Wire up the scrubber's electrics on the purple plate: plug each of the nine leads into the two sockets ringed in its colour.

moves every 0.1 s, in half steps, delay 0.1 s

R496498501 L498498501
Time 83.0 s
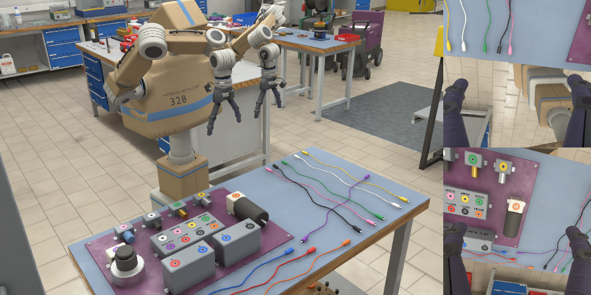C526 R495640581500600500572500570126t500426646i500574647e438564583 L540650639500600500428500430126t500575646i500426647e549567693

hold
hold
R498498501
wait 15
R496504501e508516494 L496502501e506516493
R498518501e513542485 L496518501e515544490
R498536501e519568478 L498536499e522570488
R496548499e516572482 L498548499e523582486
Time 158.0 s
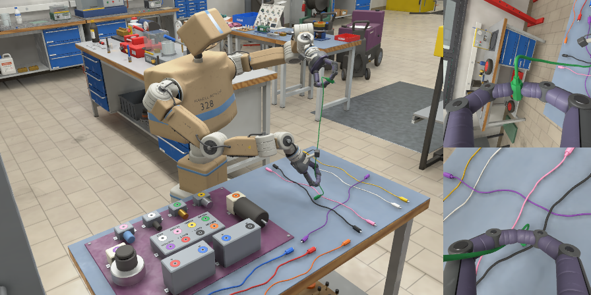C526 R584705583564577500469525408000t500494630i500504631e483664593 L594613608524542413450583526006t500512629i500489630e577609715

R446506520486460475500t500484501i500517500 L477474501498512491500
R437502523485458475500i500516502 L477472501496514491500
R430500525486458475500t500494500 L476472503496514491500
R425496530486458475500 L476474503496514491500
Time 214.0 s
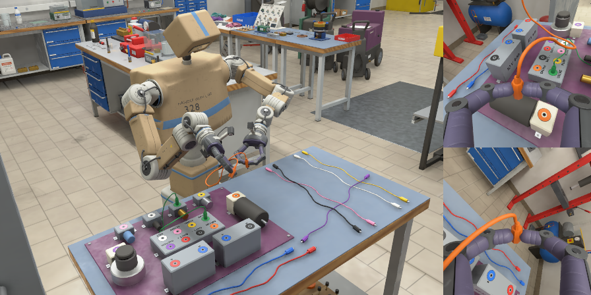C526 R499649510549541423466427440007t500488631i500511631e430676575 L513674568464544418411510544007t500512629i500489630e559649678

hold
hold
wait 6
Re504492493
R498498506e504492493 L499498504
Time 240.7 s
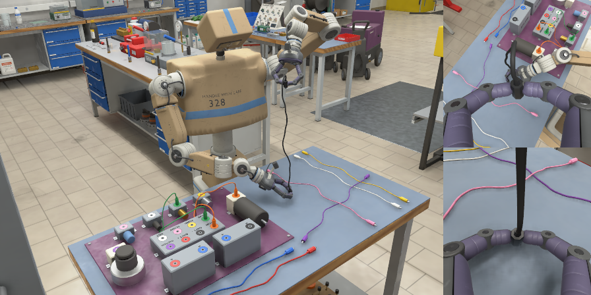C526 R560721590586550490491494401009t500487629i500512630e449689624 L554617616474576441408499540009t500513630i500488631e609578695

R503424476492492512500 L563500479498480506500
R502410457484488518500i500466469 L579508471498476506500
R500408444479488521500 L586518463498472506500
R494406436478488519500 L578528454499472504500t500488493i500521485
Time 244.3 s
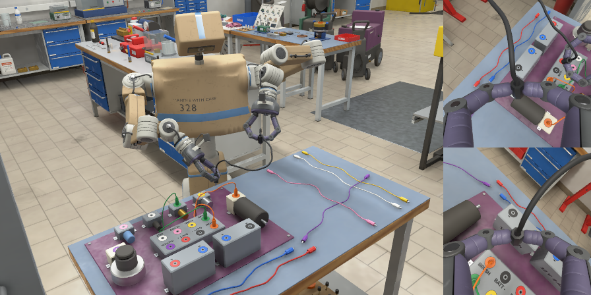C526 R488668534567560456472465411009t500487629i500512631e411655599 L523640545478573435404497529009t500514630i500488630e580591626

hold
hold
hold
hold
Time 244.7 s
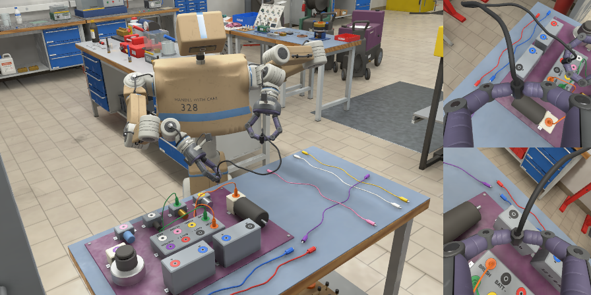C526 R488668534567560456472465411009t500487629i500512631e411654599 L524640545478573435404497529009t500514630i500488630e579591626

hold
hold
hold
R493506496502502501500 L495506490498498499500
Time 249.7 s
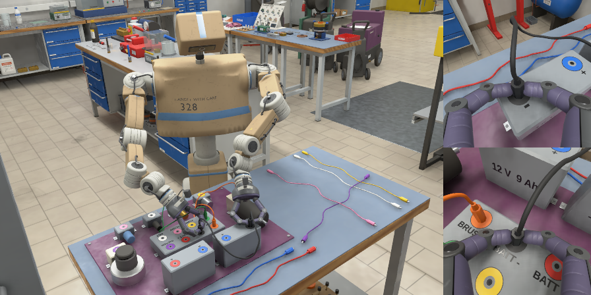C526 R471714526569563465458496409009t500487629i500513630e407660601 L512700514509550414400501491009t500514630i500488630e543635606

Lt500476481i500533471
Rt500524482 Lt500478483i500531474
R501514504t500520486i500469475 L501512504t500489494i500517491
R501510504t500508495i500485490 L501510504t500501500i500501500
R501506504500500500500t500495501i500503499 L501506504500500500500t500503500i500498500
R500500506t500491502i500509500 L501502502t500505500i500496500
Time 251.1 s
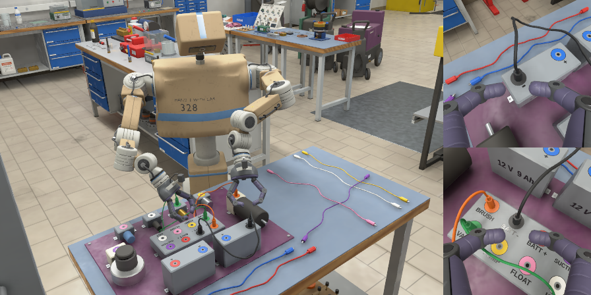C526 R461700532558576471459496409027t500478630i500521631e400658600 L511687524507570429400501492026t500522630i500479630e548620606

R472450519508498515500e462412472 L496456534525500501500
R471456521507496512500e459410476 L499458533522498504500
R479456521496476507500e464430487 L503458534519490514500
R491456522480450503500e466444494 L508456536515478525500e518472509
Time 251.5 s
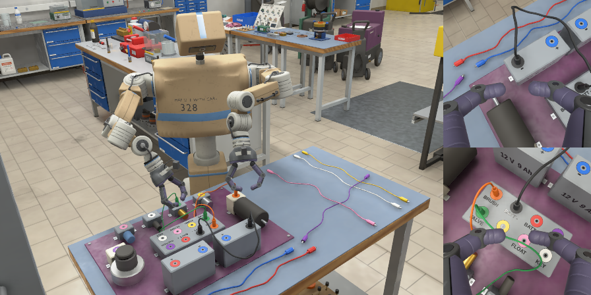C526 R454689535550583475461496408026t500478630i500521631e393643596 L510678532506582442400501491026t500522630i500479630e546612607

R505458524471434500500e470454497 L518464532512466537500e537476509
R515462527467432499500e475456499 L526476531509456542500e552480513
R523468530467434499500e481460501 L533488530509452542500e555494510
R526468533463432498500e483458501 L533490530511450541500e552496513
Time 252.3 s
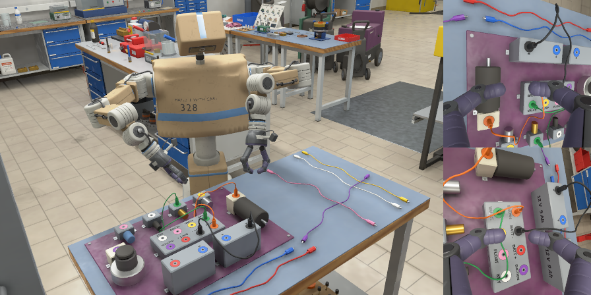C526 R459676546565576490541455421026t500478630i500521631e382627596 L519670544490588453433459438026t500522630i500479630e565606612

R525480543462436495500 L531496536514448537500e550508521
R524482545462436495500 L531496536515448536500e548504522
R521486548462436495500 L531496538515448536500e545504524
R521486548462434495500 L528496539515446536500e545514524
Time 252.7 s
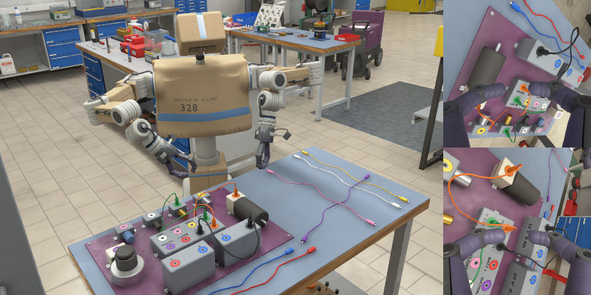C526 R464672554569573501567437461026t500478630i500521631e382625596 L525670551483588456472453416026t500522630i500479630e576606617

R519488549462436493500 L530496540515446534500
R519490549462436493500 L530496540515446534500e544514527
R518492547465438492500 L529496538513448533500e541506531
R516492544467444492500 L523496534512454529500e537506530
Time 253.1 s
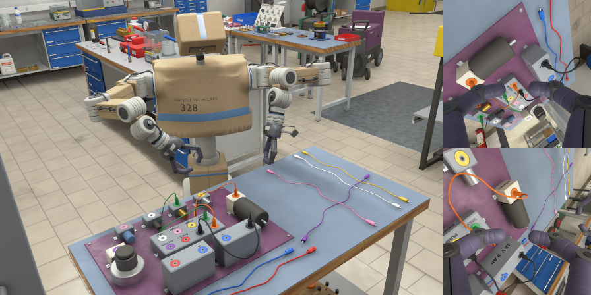C526 R468670563569572513571430512026t500478630i500521631e383622596 L531669558478588458517461410026t500522630i500479630e586609623

R511496532475458493500 L517496526510466522500e527506522
R506496523485474495500 L509496517508478515500
R503498511492488498500 L504498509504488507500
hold
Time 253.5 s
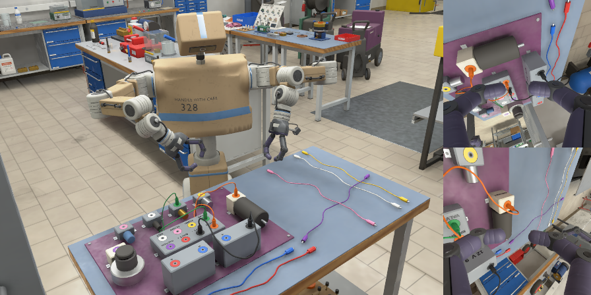C526 R471670570567571521559432544026t500478630i500521631e384619595 L535669564474587458545472415026t500522630i500479630e593610629

hold
R497496503500500500500
hold
hold
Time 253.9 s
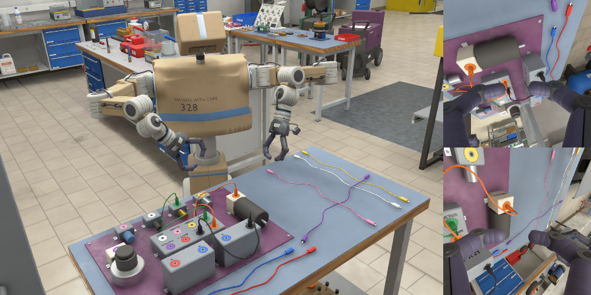C526 R471670571567572521558433546026t500478630i500521631e384619595 L535669564474587458547473416026t500522630i500479630e593610629

L497496503
L495496503
hold
hold
hold
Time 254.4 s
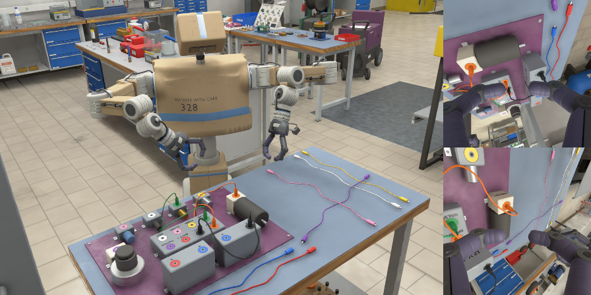C526 R471669571566572521558433546026t500478630i500521631e384619595 L535669564474587458547473416026t500522630i500479630e593610629

B500500502
B500502509
B499506519
L501498502 B499510531
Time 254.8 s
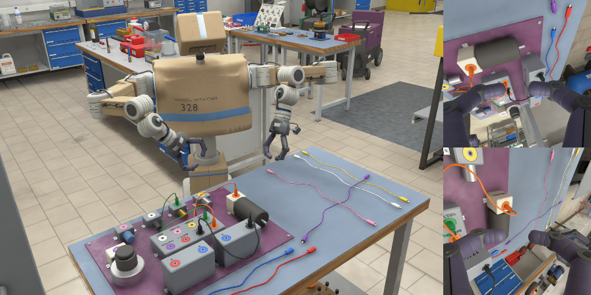C526 R473669571566571522557433547026t500478630i500521631e385619595 L537669565475587457548473417026t500522630i500479630e593610630

B498513542
B498515552
B498518560
B497520568
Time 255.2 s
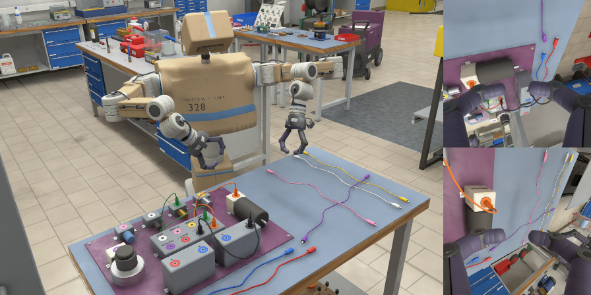C526 R492669573563572531550433554026t500478630i500521631e400619587 L557669576481587454559473424026t500522630i500479630e603610645

B496522574
B496524579
B496525582
B496525585
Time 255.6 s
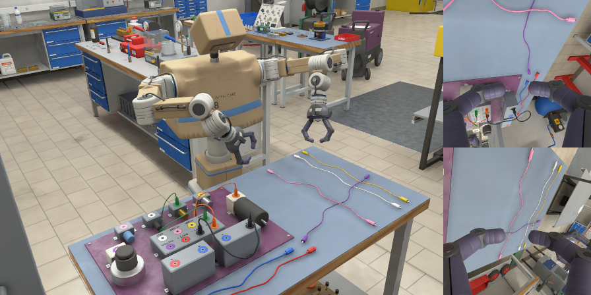C526 R523669583555572543538433564026t500478630i500521631e429619576 L585669599491587451574473438026t500522630i500479630e616610675

B496525585
R497498503 B496524581
B496523578
B497522574
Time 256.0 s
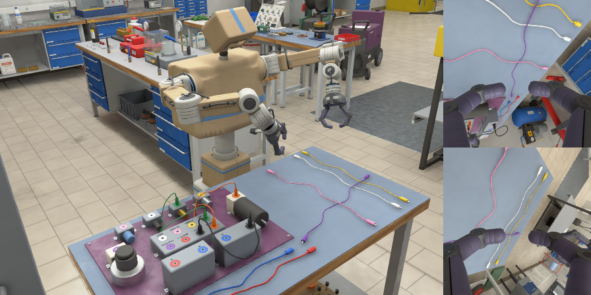C526 R555670601543572555522433571026t500478630i500521631e464619572 L611669631502587450586473457026t500522630i500479630e622610713

B497520567
B497518559
B498515551
L496496501500500500500 B499512541
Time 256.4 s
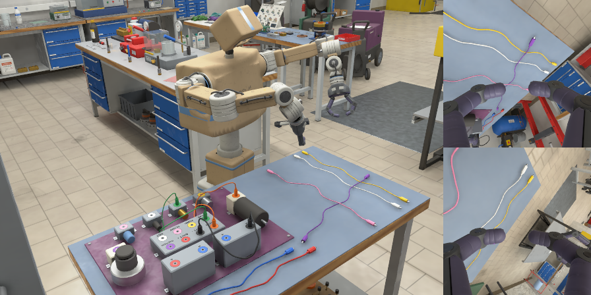C526 R575670620532572562508433574026t500478630i500521631e493619575 L625669660512587452593473474026t500522630i500479630e621610744

B499509530
B499506519
hold
hold
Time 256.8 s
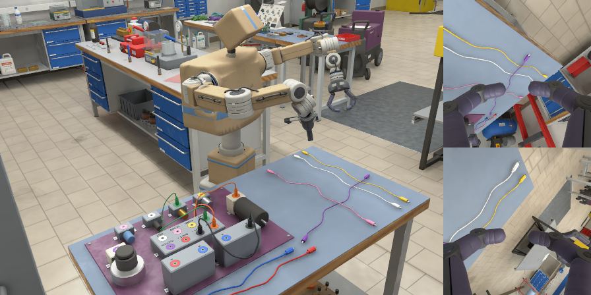C526 R583670629527572564502433574026t500478630i500521631e507619579 L629669673515587453594473481026t500522630i500479630e618610758

hold
hold
hold
hold
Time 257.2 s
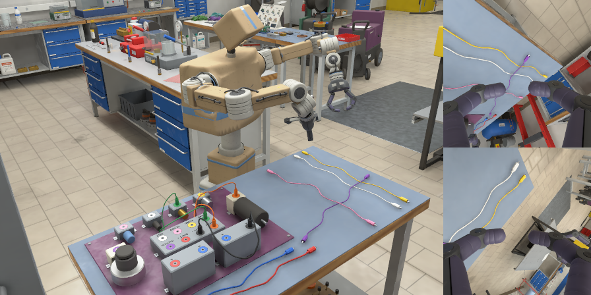C526 R582670628527572564502433574026t500478630i500521631e507619579 L629669672515587453594473481026t500522630i500479630e618610759

hold
R496498501 L498498501500498500500
R493504504497492495500 L494498505496492505500
R486512506494482492500 L493498510495482511500
R476524512489466486500 L490500520489466522500
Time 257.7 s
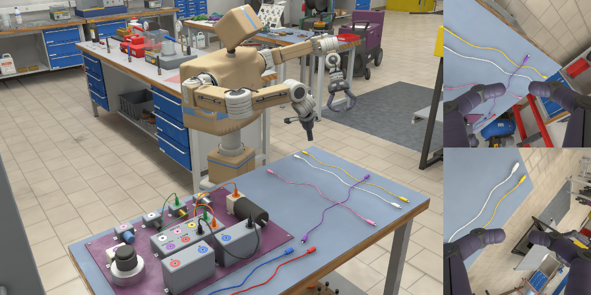C526 R582670628527572564500433574026t500478630i500521631e507619579 L629669673515587452595474483026t500522630i500479630e618610759

R468534518485452481500 L488500528486450533500
R461542520484444477500 L484502535484440539500
R459544519485440475500 L483500537484438539500
R459544519486438475500 L483500537486438540500
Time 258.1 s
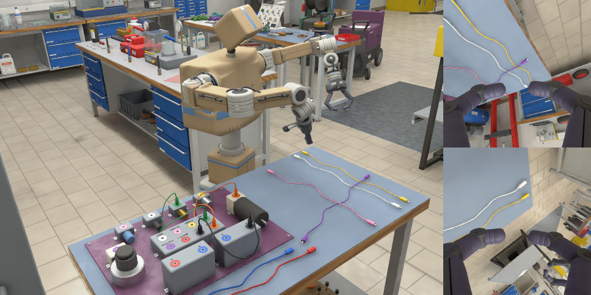C526 R576677631517575564469442576026t500478630i500521631e508619580 L627670678513585449599494516026t500522630i500479630e618613766

R459542519487436473500 L483500537488436540500
R459542517489438474500 L482502539488436540500
R458542517491436474500 L484500541488434540500
R458542515493436475500 L487500544488434542500e484506547
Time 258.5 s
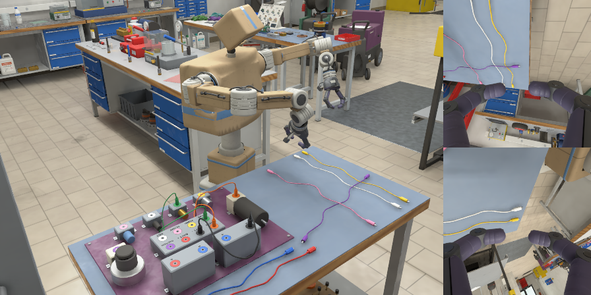C526 R568686635503579562430457558026t500478630i500521631e511619582 L624670685513584447580523556026t500522630i500479630e616617775

R458542515494436477500 L490500543486436542500
R456546514496434478500 L491502543485436545500
R456546514496432478500 L496502543484436547500
R459542513498434479500 L501504538486438548500
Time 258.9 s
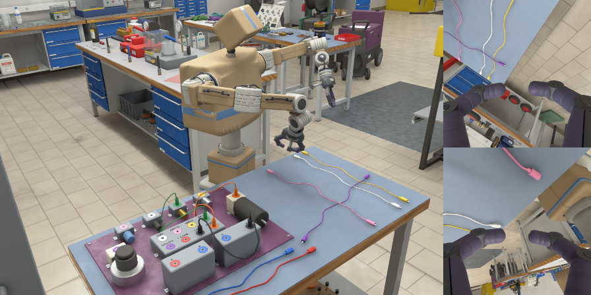C526 R560696638489582557406473520026t500478630i500521631e515618585 L622671694513582445536548580026t500522630i500479630e612619786

R459540511500432479500 L502504536487438550500
R462536510502434480500 L503506532489440551500
R464536510502434480500e528490533 L506508529491440554500
R466536509504438480500 L510508524494444550500
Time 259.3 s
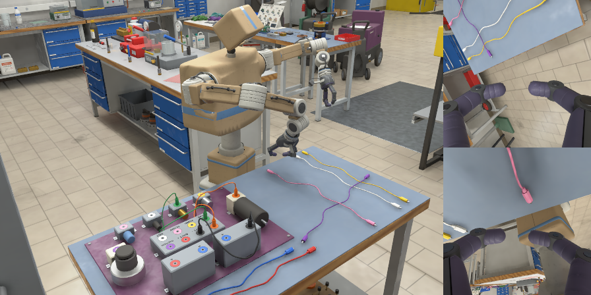C526 R552705640476584548404487474026t500478630i500521631e520618591 L623672702510581442481559579026t500522630i500479630e606622795

R471534506505444483500 L510508522495450544500
R478532504503460488500 L506504514497464532500
R487524502502478494500 L502500507498478520500
R491514502501490496500 L499498502499488510500
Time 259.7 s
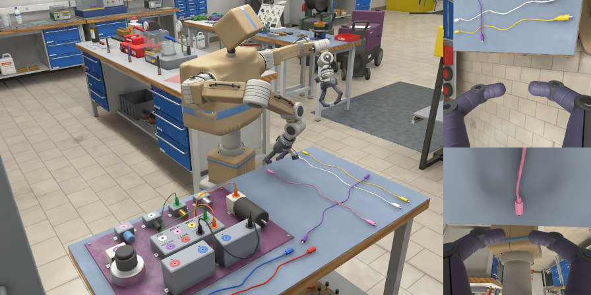C526 R546713641469586539420499440026t500478630i500521631e524617596 L625675706504581441439549562026t500522630i500479630e604623798

L498498501
hold
hold
hold
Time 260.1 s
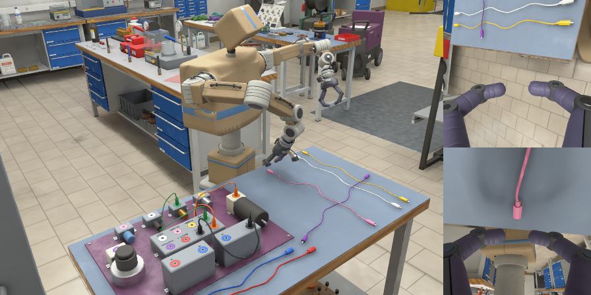C526 R545715642468587539423500436026t500478630i500521631e525618596 L626675707504581441433546558026t500522630i500479630e604623798

R498498499
hold
R498498499
hold
R498498499
R498498499
hold
R496502501
R492512506
R489524509
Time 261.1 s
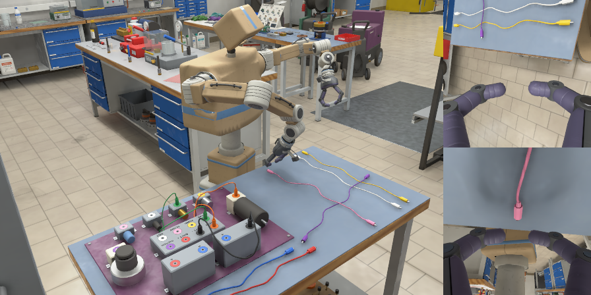C526 R546715641468587539423500436026t500478630i500521631e525619597 L626675707504581441433546559026t500522630i500479630e604623798

R487538509
R488544507500502500500
R492542506
R495532503
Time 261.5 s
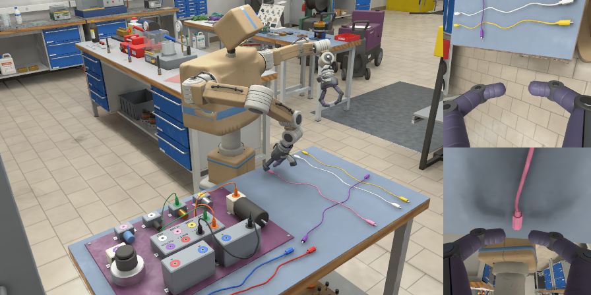C526 R544722643468586539423500436026t500478630i500521631e526624597 L626675707504581441433546559026t500522630i500479630e604623798

R496522501
R496510499
hold
hold
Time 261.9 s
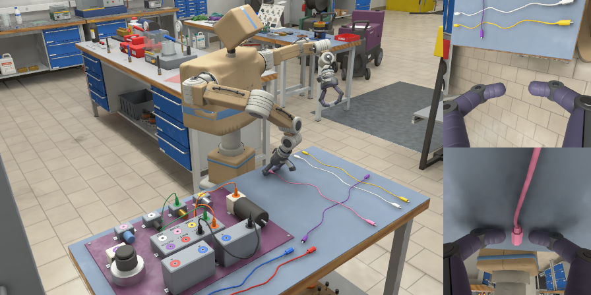C526 R544727644468586539423500437026t500478630i500521630e526628598 L626675707504581441433546559026t500522630i500479630e604623798

Rt500504500i500495500
hold
Rt500504500
Rt500503501i500496501
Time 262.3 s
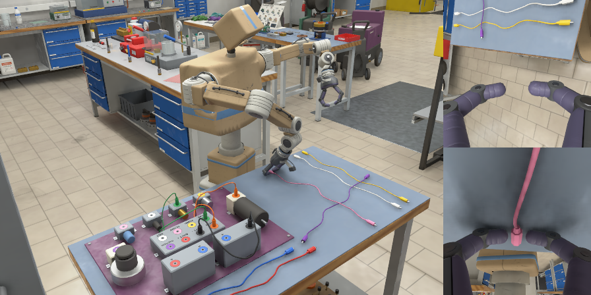C526 R544727644468587539423500437019t500482630i500517630e526628598 L626675707504581441433546559026t500522630i500479630e604623798

Ri500496501
Rt500502501i500496501
Rt500503500i500495500
Rt500503500i500495500
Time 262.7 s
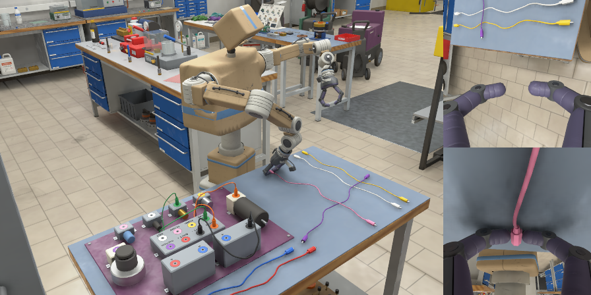C526 R544727644468587539423500437011t500485630i500513631e526628598 L626675707504581441433546559026t500522630i500479630e604623798

Rt500499500i500499500
Rt500508495i500486491
Rt500517488i500474479
R498500501t500523483i500468470
R501490498500498500500t500519486i500471476 L493500496
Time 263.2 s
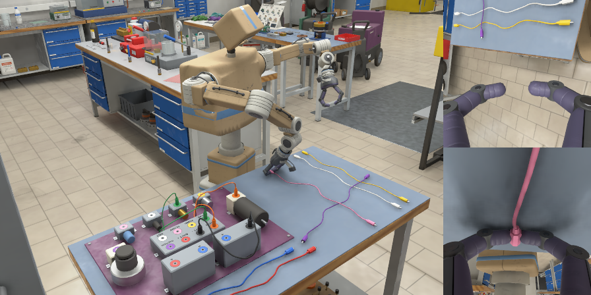C526 R544728643468587539423500437008t500486629i500510629e526628598 L626675707504581441433546559026t500522630i500479630e604623798

R507476492501498498500t500517489i500473480 L486504490499500502500
R517452486502494492500t500514492i500477485 L477510479496500505500
R528422481502486486500t500510494i500482489 L464518467493500508500
R536398483504478478500 L457524456491500510500
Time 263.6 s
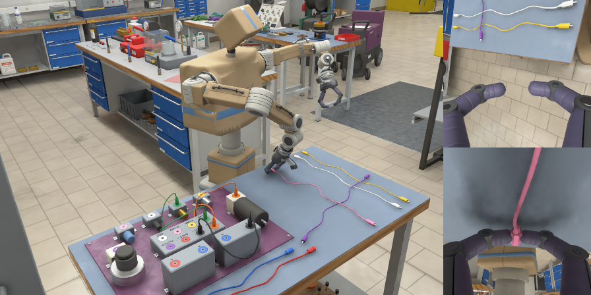C526 R546723642469587538424502435007t500487629i500510630e526625598 L624676705502580440432545558026t500522630i500479630e604624797

R539388487504470472500t500511494 L452526450491498510500
R540384491503468470500t500513492i500479485 L453526447493498510500
R540386491501470469500t500516490i500476482 L456526443495500511500e529508457
R538386492501470469500 L461524441497500512500
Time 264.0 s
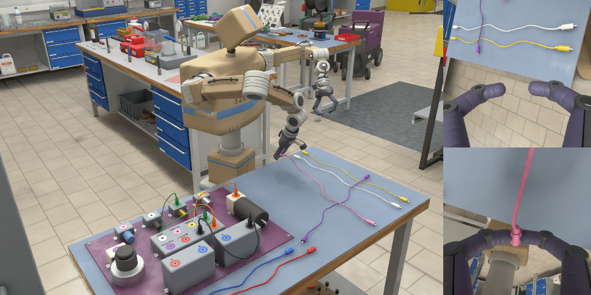C526 R554702639479591535439516422007t500486629i500510630e522607596 L615682695497577436429544555026t500522630i500479630e608626793

R538382490499472466500 L464524439497500512500
R536384490497474466500t500518488i500473478 L467524440498500514500
R537384488496476463500t500520486i500470474 L472524440499500516500
R536384483494478463500t500518488i500473478 L477524437499498518500
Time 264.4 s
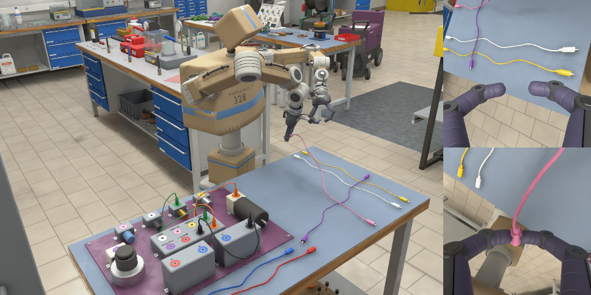C526 R563679637494595532461527412007t500487629i500511630e515591597 L608688682490575435425538555026t500522630i500479630e613629782

R536384477493482460500t500520486i500470474e448438508 L479526437498498520500
R535384473493484458500t500521483i500468470e444446505 L484526439498496522500
R534388470493484458500t500522482i500466468e446458501 L490526443498496522500
R533388472491486458500 L495526446495496524500
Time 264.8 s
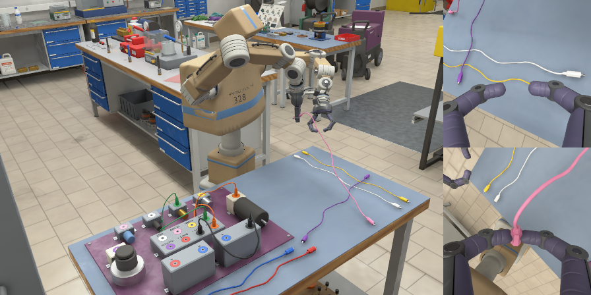C526 R572655633517595528482531407007t500487629i500511630e503578598 L604693669480572434420527553026t500522630i500479630e617634770

R531388472490488457500 L500524450493494525500
R528386477488486457500 L503524455491492524500
R523386486483482458500t500521484i500468470 L507522460490492526500
R517392499478478460500t500518487i500471475 L510520465488492526500
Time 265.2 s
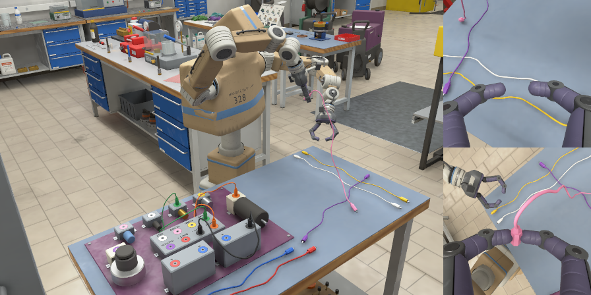C526 R580632627542587525500527404007t500487629i500511631e492571598 L604699658470565430414514549026t500522630i500479630e618641762

R509404511471474462500t500515490i500475481 L512518472487492523500
R504424516471474471500t500512493i500479486 L510516480488494519500
R500450515478480481500t500510494i500482487 L507508490492496514500
R500474508488490490500 L504502495493498508500
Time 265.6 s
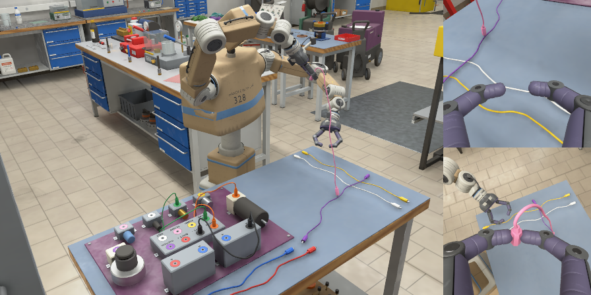C526 R583612628559578519522506403007t500487629i500511631e484565603 L606703652464553424410502544026t500522630i500479630e616648758

R497488503495496494500
hold
hold
R496498501500500500500
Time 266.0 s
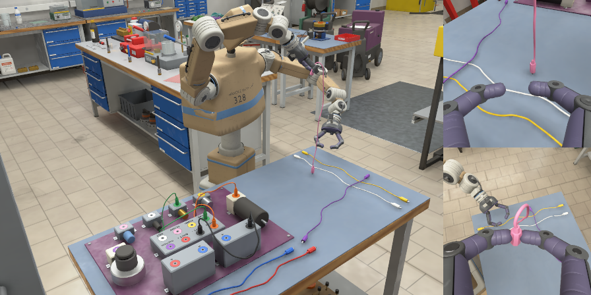C526 R583609629562576517527500404007t500487629i500510630e482564604 L607704651462550422410500544026t500522630i500479630e616650758

hold
hold
hold
R496498501
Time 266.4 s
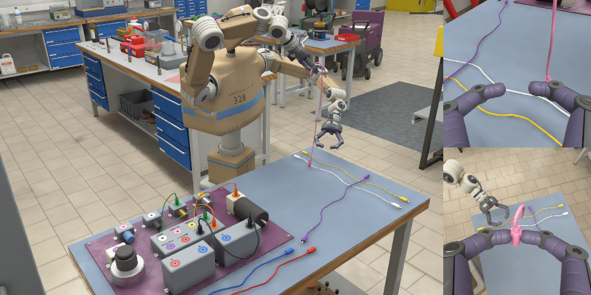C526 R583609629562576517527500404007t500487629i500510630e482564604 L607704652462550422410500544026t500522630i500479630e616650758

hold
R496498501
hold
hold
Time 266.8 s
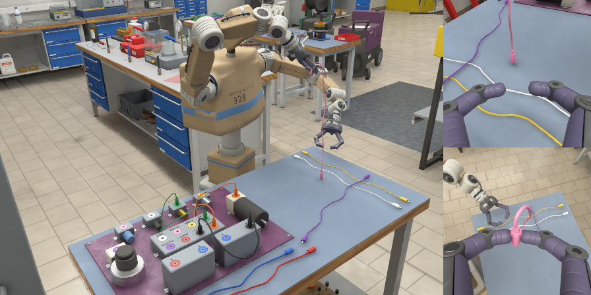C526 R583609629562576517527500404007t500487629i500510630e482564604 L607704652462550422410500544026t500522630i500479630e616650758

hold
hold
hold
hold
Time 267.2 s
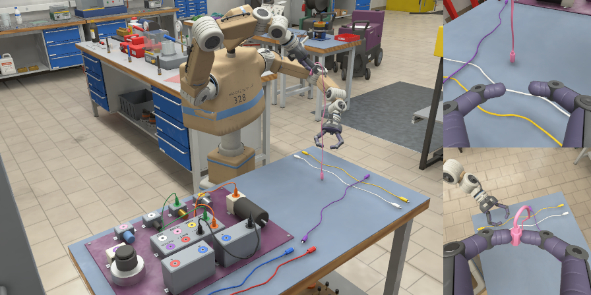C526 R583609629562576517527500404007t500487629i500510630e482564604 L607704652462550422410500544026t500522630i500479630e616649758

hold
hold
hold
hold
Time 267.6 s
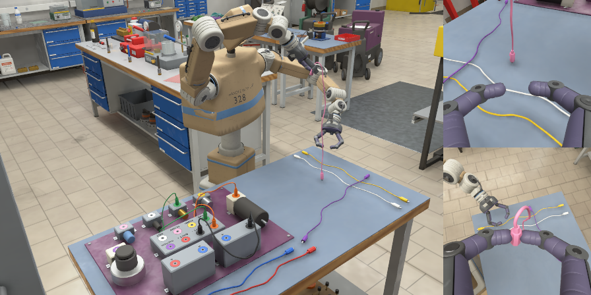C526 R583609629562576517527500404007t500487629i500510630e482564604 L607704652462550422410500544026t500522630i500479630e616649758

L492506485
L486516471501500498500
L479526452499500496500e496514451
L476532439497498495500
